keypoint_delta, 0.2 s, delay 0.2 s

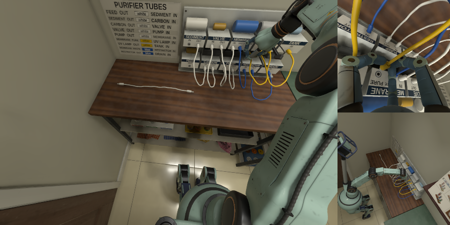R 405 378 558, -19 92 35, -98 -19 -3, 8, tips 0 -25 131, 4 -2 131, -6 -1 131. Base. Head 6 60. Camera 565, 0 87 50, 100 0 0

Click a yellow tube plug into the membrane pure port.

R501496503505501500494499499t500506497i484496486m517495487 B500500500 E500500
